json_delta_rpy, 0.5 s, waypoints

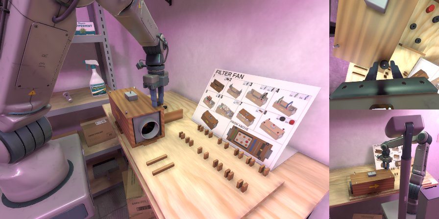R 489 62 175, 0 0 -100, 91 42 0, 35. Base. Camera 210 -458 416, 46 78 -42, 85 -53 -4

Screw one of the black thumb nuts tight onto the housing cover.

{"arm": {"position": {"x": 0.0, "y": 0.6, "z": 0.1}, "rotation": {"roll": 0.0, "pitch": 0.0, "yaw": 57.7}}, "base": {"forward": -0.1, "left": 0.0, "turn_left": 0.0}}
